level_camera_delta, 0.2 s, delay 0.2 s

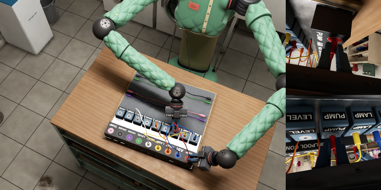R 159 1461 641, -3 69 -73, 100 0 -3, 12. L 223 1448 478, -67 70 25, -36 -1 -93, 12. Base. Camera 1541, -1 86 50, 100 1 0

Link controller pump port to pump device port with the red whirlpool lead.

R500514499503500500488 L499514500500500498488 B500500500
